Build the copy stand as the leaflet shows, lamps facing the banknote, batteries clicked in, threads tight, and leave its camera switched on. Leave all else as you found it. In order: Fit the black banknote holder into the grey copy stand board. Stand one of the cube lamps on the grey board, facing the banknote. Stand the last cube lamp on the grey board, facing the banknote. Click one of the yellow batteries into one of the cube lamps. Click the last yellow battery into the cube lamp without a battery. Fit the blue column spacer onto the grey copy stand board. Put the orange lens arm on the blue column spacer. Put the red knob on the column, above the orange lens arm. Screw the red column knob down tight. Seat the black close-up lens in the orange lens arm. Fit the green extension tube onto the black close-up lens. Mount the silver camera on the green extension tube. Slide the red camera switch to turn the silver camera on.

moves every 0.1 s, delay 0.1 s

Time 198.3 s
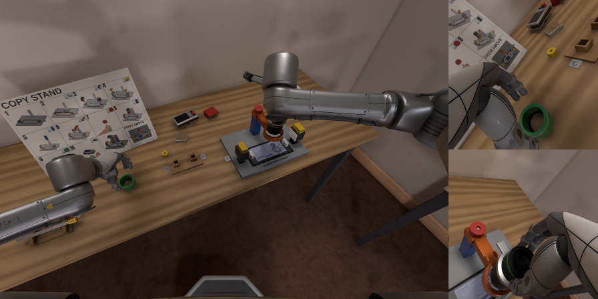C552 R541619380500600501561499579049t513517634i526581636m507582635r489547560e606571321 L406661344500600500499500400072t511493634i525404636m507405635r489457571e349593251 E500552

R501503499
R500504499
R501504499
R501503499
R501503499
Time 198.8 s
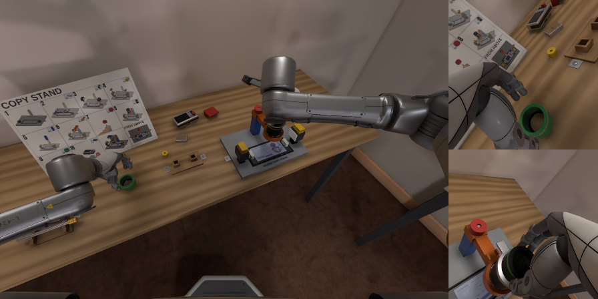C552 R541621380501600500562499578049t513517634i526581636m507582635r489547560e605573321 L406661344500600500499500400072t511493634i525404636m507405635r489457571e349593251 E500552

R501504498
R501504498
R501504499
R501504499
R501503499
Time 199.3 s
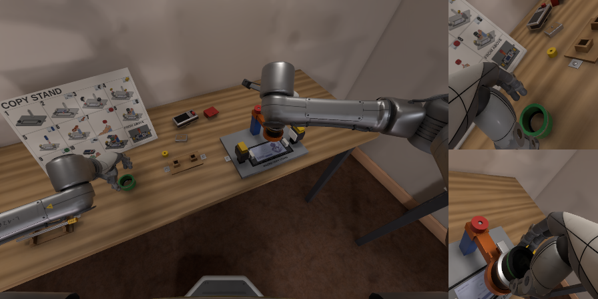C552 R541625380501600500562499578049t513517634i526581636m507582635r489547560e605574320 L406661344500600500499500400072t511493634i525404636m507405635r489457571e349593251 E500552

R501503498
R501504498
R501504499
R500504499
R500504499
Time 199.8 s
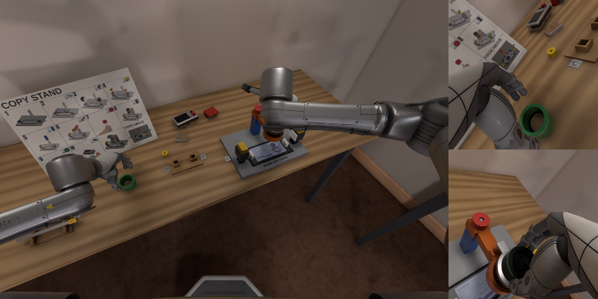C552 R541627380501600501562499578049t513517634i526581636m507582635r489547560e605576320 L406661344500600500499500400072t511493634i525404636m507405635r489457571e349593251 E500552

R501504499e499500501
R501503499e499500501
R501503498e499501500
R501504498
R501504499
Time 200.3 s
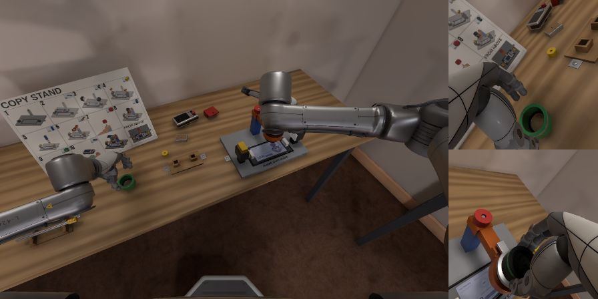C552 R541631380501600500562499578049t513517634i526581636m507582635r489547560e605577320 L406661344500600500499500400072t511493634i525404636m507405635r489457571e349593251 E500552

R501504499
R501503499
R500503499
R500502499
R501502498
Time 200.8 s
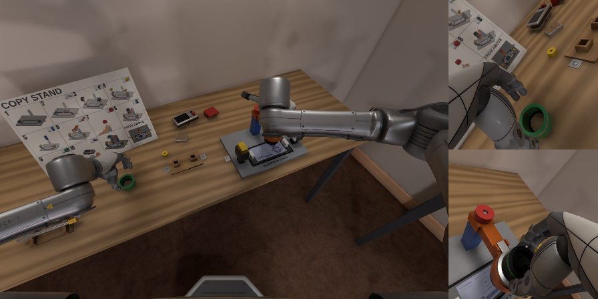C552 R541633380501600501562499578049t513517634i526581636m507582635r489547560e604578320 L406661344500600500499500400072t511493634i525404636m507405635r489457571e349593251 E500552

hold
hold
R501501498t502517498i499492499m499491498 L501501499
R501499499500499500500t501504500i500498500m500498500 L502504498t500498500m500502500
Rt500499500i500501500m500501500 L502510497t501495500i500503500m500505500
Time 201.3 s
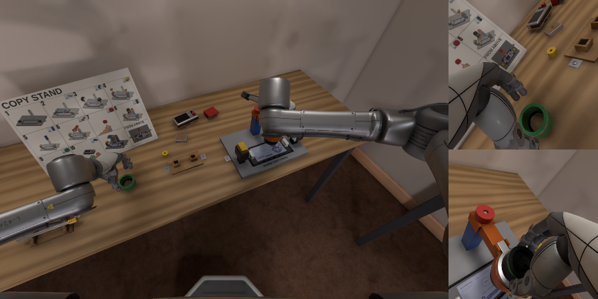C552 R541633380501600501562499579050t513516634i526582636m507582636r489547560e605578320 L406662344500600500499500400072t511493634i525404636m507405635r489457571e350594251 E500552

R501498498 L502514497
R501492498i500501500m500501500 L502513497t501496500m500505500
R501485499t500499500i500501500m500501500 L501510498t501496500i500503500m500505500
R501482499t499497500i500504500m500503500 L501505499t501496500i500503500m500505500
R501483499t499494500i499508500m500507500r500498504 Lt501496500i500503500m500505500
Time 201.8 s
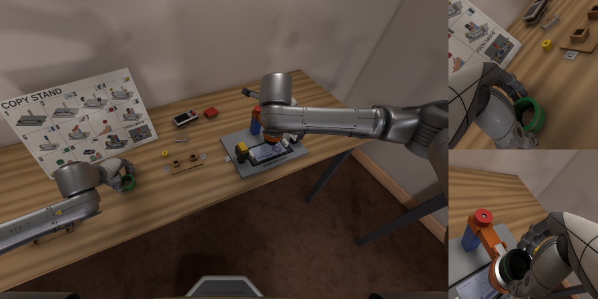C552 R541628380501600501561499579055t513514634i526585636m507585636r489547560e605576320 L407668343500600500499500400059t513486634i525409636m507413636r489457571e351598250 E500552

R501489499t499492500i499510500m500509500r500497507 Lt501496500i500504500m500505500
Rm500507500r500497507 Lt501496500i500504500m500505500
Rt500497500r500499506 Lt500501500i500504500m500500499
Rr500500504 Li500505500
Rr500500503 Li500505500
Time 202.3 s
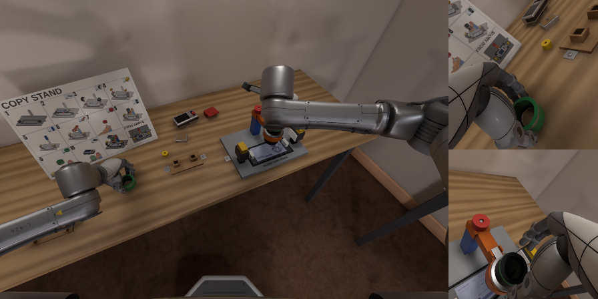C552 R541626380501600501561499579072t511507634i525595636m507594636r489544570e605575320 L407668343500600500499500400053t513485634i525415636m507416635r489457571e351598250 E500552

Li500506499
Lt500499500i500501500
Lt501490499i500504499m500504500r500500499
Lt502480497i499508499m500508499r500500497
R506499497 L501495499t502474495i499513497m500511497
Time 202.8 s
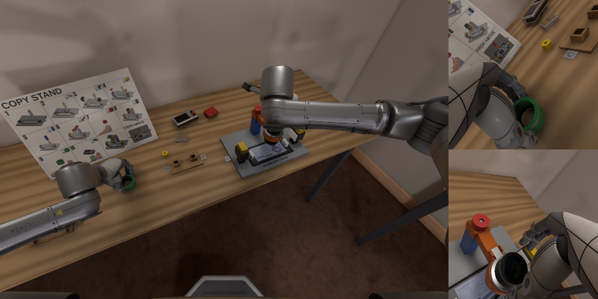C552 R541626380501600501561499579072t511507634i525595636m507594636r489543571e605575320 L407668343500600500499500400049t513483634i526418635m507417635r489457570e351598250 E500552

R513498495500498500500t500499500i500502500m500503500e512494494 L504489500t501476496r500500497
R524498492500496500500e522491487 L511482502t502475495i499515497m499512497r500500497
R533497490500495501500 L518475504t502475495r500500497
R542497487500494501500 L528470506500501501500t502475495i498514498r500500497
R548497485500493500500 L536468508t502475495r500499497
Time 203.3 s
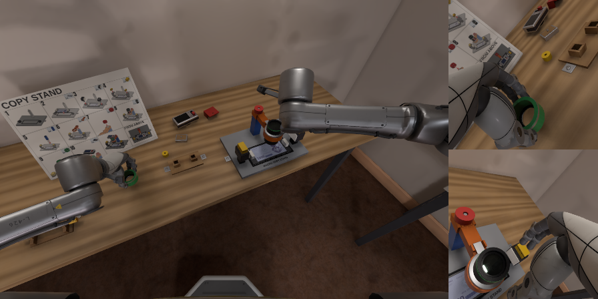C552 R555625376501600501555499583075t511506634i525596636m507597636r489543571e619571311 L414658345500600500498500400048t513483634i526419635m506418635r489457565e352597256 E500552

R551497485500493500500e541482461 L541469510500501500500t502475495r500499497e514508537
R551496485500492501500e539478458 L544472512t502475495r500499497e519511542
R550496484500492501500e535478456 L547477512500501500500t502475495e525515544
R550496484500492500500e530476456 L549480512500502500500t501475495r500499498
R551496484500493500500 L549480513t501475495r500498499
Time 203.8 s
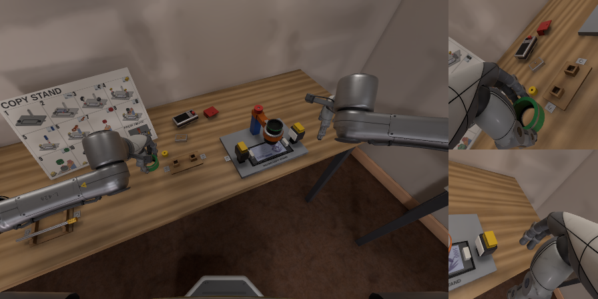C552 R581623368500600501542499591075t511506634i525596636m507597636r489543571e639559288 L438644352500600500496500400048t513483634i526419636m506418635r489455561e363604277 E500552

R550497484499493500500 L549481513500501500500t501475495
R551497484499492500500 L550482513500501500500t501475495
R550496485500492501500 L549482512500502500500t501475495
R549495485500493501500 L549482512t501475495e542501540
R548496485500493500500 L549482512t501475495m500511497
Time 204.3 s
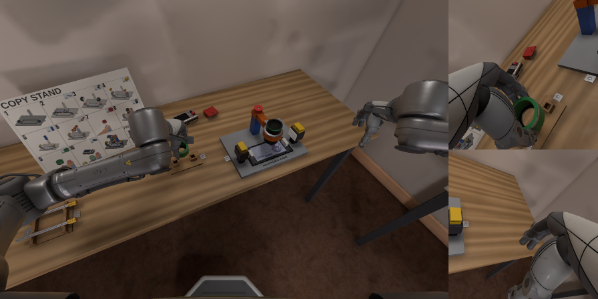C552 R608622361500600500529500596075t511506634i525596636m507597636r489543571e647544264 L464635359499600500494500400048t513483634i526419636m506418635r489453561e384608300 E500552

R542496486500493500500 L548482513500501499500t501475495
R535497488500495500500 L548482513t501475495
R525497491500496500500 L548481513500501500500t501475495
R516497494 L548482512501501500500t501475495e546487529
R506498497501499500500 L548482512t501475495
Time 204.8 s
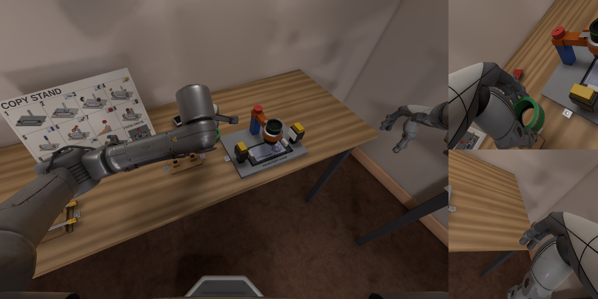C552 R625621356500600500520501598075t511506634i525596636m507597636r489543571e648535253 L491626366499600500493500400048t513483634i526419636m506418635r489453561e409605317 E500552

L548481513501502499500t501475495
R499499499 L548481512t501475495
L548482512t501475495
L547486512500501500500t501475495
L547491512t500475495e541474514
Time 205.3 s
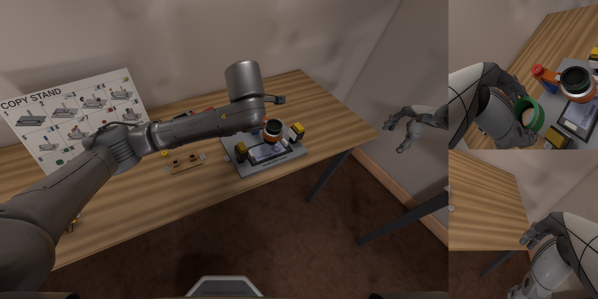C552 R626621355500600500520500598075t511506634i525596636m507597636r489543571e648535252 L517617374499600499491499400048t513483634i526419636m506418635r489453561e434597326 E500552

L546499512501501499500t500475495e533464516
L542506511t500475495e530469511
L533510510501501499500t500475495m501511497e529484503
L525513507t500475495e524496498
L514511503t500475495
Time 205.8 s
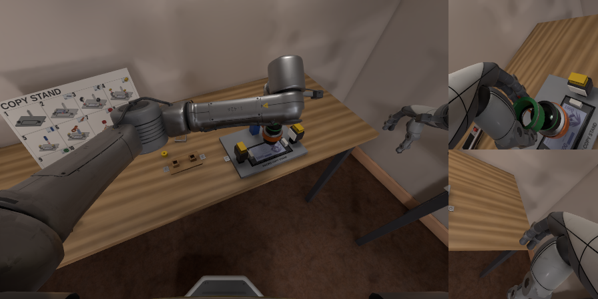C552 R626621355500600500520500598075t511506634i525596636m507597636r489543571e647535252 L538621380499600499489499401048t513483634i526419636m507418635r489453561e450585330 E500552

L506508501t500475495
Lt500474495
Lt500474495
Lt500474495
Lt500474495
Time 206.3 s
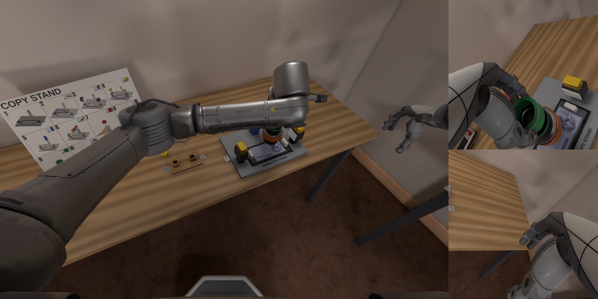C552 R626621355500600500520500598075t511506634i525596636m507597636r489543571e648535252 L540623380499600500489500401048t513483634i526419636m508418635r489453561e452586330 E500552

Lt500474495
Lt500474495
R498499498 L497499499t500474495
R496499498 L496500499t500474495
Lt500474495
Lt500474495
Lt501474495
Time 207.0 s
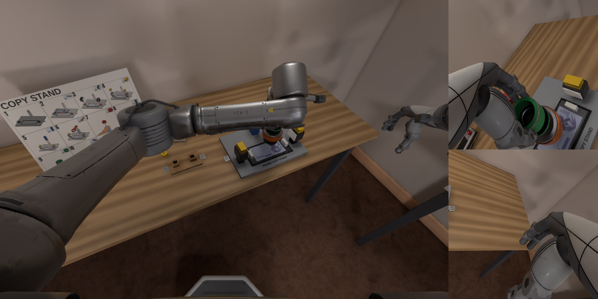C552 R625621355500600500520500598075t511506634i525596636m507597636r489543571e648535252 L539623380499600500489500401048t513483634i526419636m508418635r489453561e451586330 E500552

Lt501474495
Lt501474495
L499500499499500499500t501474495
L499502499t501474495
L499503498499500500500t501474495
L499503498t501474495
L499504499t501474495
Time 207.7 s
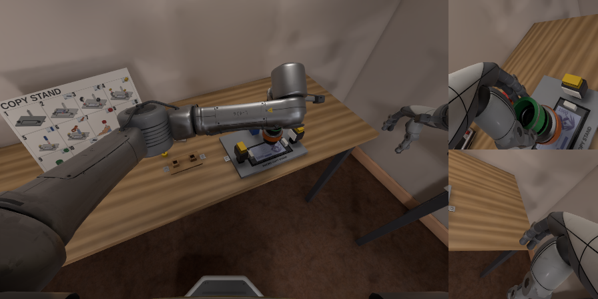C552 R625621355500600500520500598075t511506634i525596636m507597636r489543571e648535252 L540625380500600498489498401048t513483634i526419636m508418635r489453561e451587329 E500552

L499504499t501474495
L499503499t501474495
L499502499t501474495
Lt501474495
Lt501474495
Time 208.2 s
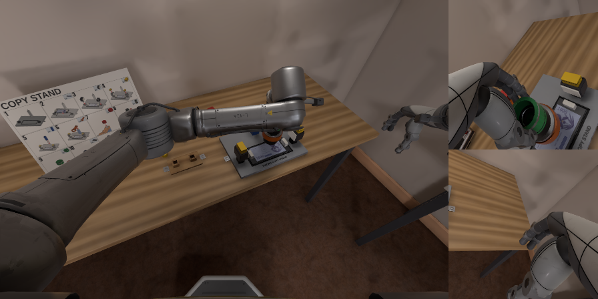C552 R625621355500600500520500598075t511506634i525596636m507597636r489543571e648535253 L540626381500600499489499401048t513483634i526419636m508418634r489453561e452588329 E500552

Lt501474495
Lt501474495
L499501498499502500500t502467492i498517496m499514496
L499499498499508500500t503461489i497520495m499517495
L499498499500517500500t503461488
L499498499500530500500t503461488
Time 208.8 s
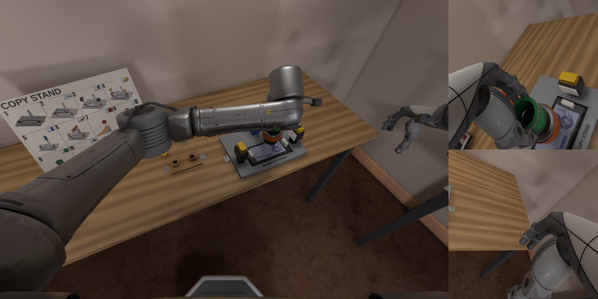C552 R625621355500600500520500598075t511506634i525596636m507597636r489543571e647535252 L540626380499600499476499403047t513483634i526419635m507419634r489453561e448587330 E500552

L499498498499540499500t503461488i498520495e473488507
L499498498499544499500t503461488
L499498499500543499500t503461488
L499498499500536499500t503461488i497521495
L499498499499527499500t503461488
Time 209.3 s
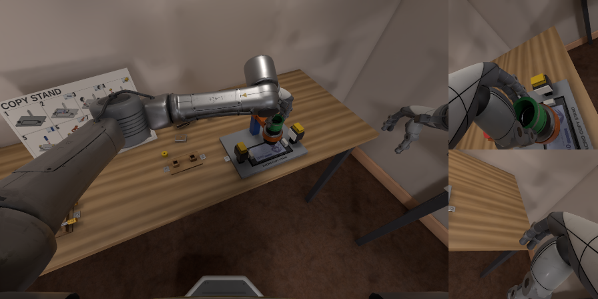C552 R625621355500600500520500598075t511506634i525596636m507597636r489543571e648535252 L540627380498600500418498443047t513482634i526419635m507419634r489453561e437581333 E500552

L499498499499520499500t503461488
L499498499500514500500t503461488
L500498499500511500500t503461488
L500498499500510500500t503461488
L500498499500508500500t503461488
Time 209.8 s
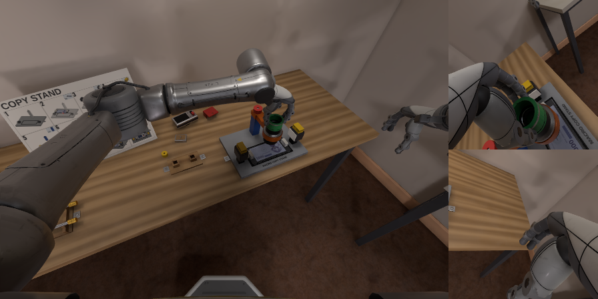C552 R625621355500600500520500598075t511506634i525596636m507597636r489543571e648535252 L540627380499600500406498467047t513482634i526419635m507419634r489453561e437577334 E500552

L500498499500507500500t503461488
L499498499500508500500t503461488
L499498499500507500500t502461488
L500498499t502461488
L500498499500503500500t502461488
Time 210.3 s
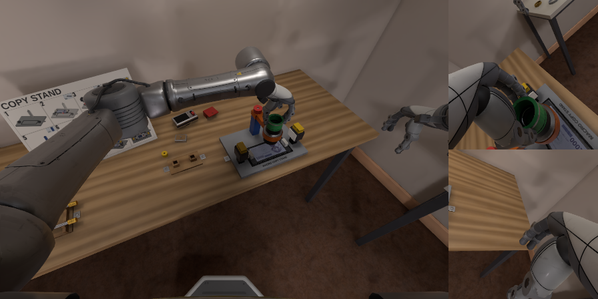C552 R625621355500600500520500598075t511506634i525596636m507597636r489543571e648535252 L540627380499600500403498475047t513483634i525419635m506419634r489453561e438577334 E500552

Lt502461488
Lt502461488
R498499499 Lt501474494i499514497m501511497
R494501501500499500500 L500498499500502500500t500494500i500503500m500503500
R489503503 Lt500501500i500499500m500499500
R482506505500498500500
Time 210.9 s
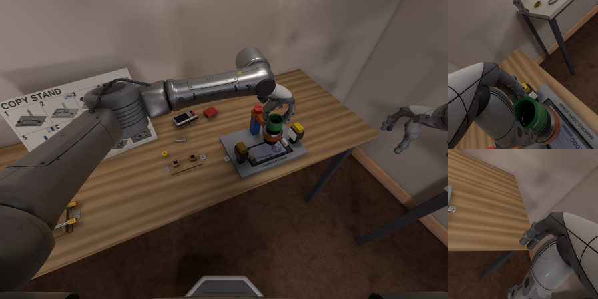C552 R624622356500600500519500598075t511506634i525596636m507597636r489543571e648536254 L540627380499600500403499475050t513485634i525418636m506419635r489453561e438576334 E500552

R477508506500496499500 L499498498i500499500m500499500
R474509507500496499500 L498494498t500499500i500499500m500499500
R476508506500496500500 L496488498t500502500i500496500m500496500e500491503
R482505504 L492481496t499505500i500493500m500491500r500502504e494486504
R489503502500498500500 L485475493t499507500i500490500m501487500r500503507e486487503
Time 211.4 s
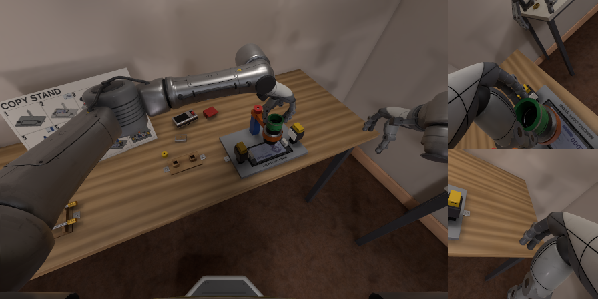C552 R612627359500600500513500599075t511506634i525596636m507597636r489543571e648544260 L539623380499600500403498477056t512487634i525415636m506415635r489454561e436573335 E500552

R494500500 L476470490t499506500i500491500m501488500r500503507
R497499499 L468469488i500495500m501495501r500501506
L460473486t500501500m500501501
L455481484m500503500r500500502
L453490483r500500501
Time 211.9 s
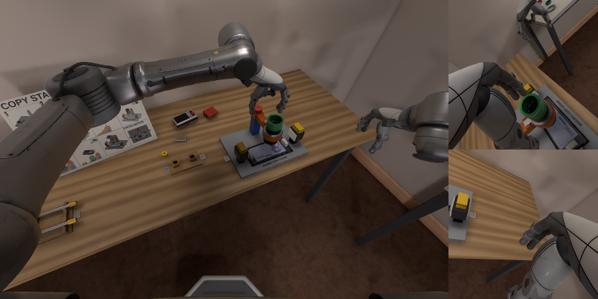C552 R610627360500600500511500599075t511506634i525596636m507597636r489543571e648545261 L524609374499600500403499477072t511493634i525405636m507404636r489457570e417568334 E500552

L451497482r500500501
L449503482
L449507481
L449508481499500500500e454501478
L448508482
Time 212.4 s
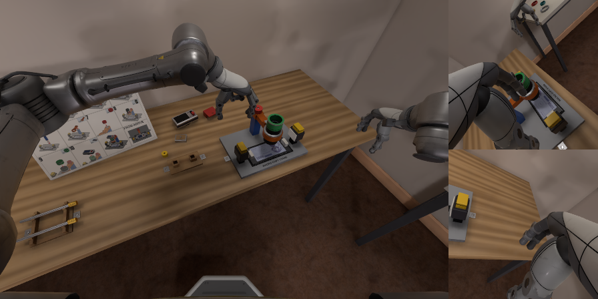C552 R611627360500600500511500599075t511506634i525596636m507597636r489543571e648545261 L498609365499600500403499477072t511493634i525405636m507405635r489457571e391569324 E500552

L448508482
L448509481
L449509481
L449508482
L448508482
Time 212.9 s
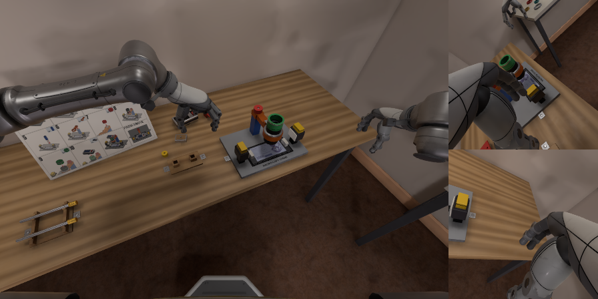C552 R611627360500600500511500599075t511506634i525596636m507597636r489543571e648544261 L471614355499600500403499477072t511493634i525405636m507405635r489457571e368568307 E500552

L447509481
L448509481
L449508482
L449508482
L450508482e478479460
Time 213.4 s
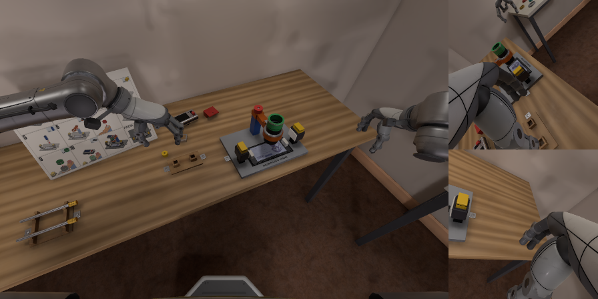C552 R611627360500600500511500599075t511506634i525596636m507597636r489543571e648545261 L444618346499600500403499477072t511493634i525405636m507405635r489457571e351561284 E500552

L449508481500500500500e482475461
L449508481
L449508481499500500500
L450507482
L450507482
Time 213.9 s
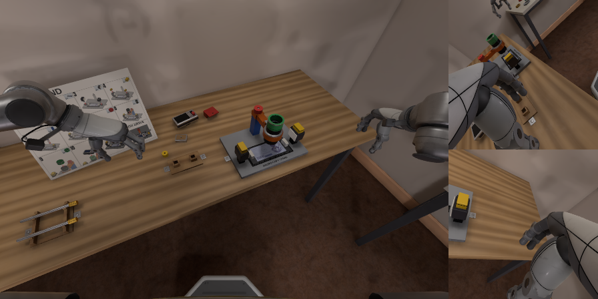C552 R611627360500600500511500599075t511506634i525596636m507597636r489543571e648545262 L417623336500600500403500477072t511493634i525405636m507405635r489457571e343547263 E500552

L452507483
L457506484
L465506487
L476504491500500500500
L486502494
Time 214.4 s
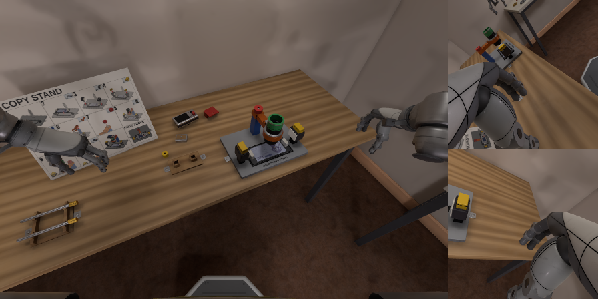C552 R611627361500600500511500599075t511506634i525596636m507597636r489543571e648545262 L395627329500600500403500477072t511493634i525405636m507405635r489457571e343538252 E500552

L494500497
R500499499
L500499499
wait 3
R501499499 L501500499
hold
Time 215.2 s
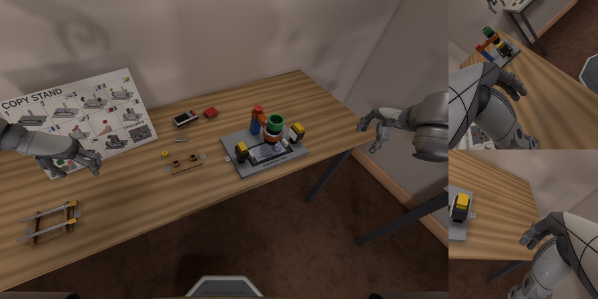C552 R611627361500600500511500599075t511506634i525596636m507597636r489543571e648545262 L392627328500600500403500477072t511493634i525405636m507405635r489457571e343537252 E500552

hold
hold
B504504500
B512515501
B521527501
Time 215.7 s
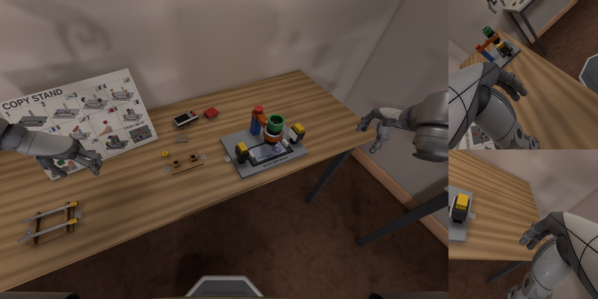C552 R610627361500600500511500599075t511506634i525596636m507597636r489543571e646545263 L392626328499600500403499477072t511493634i525405636m507405635r489457571e341538253 E500552

B529536501
B534541501
B534541501
B528535501
B520525501
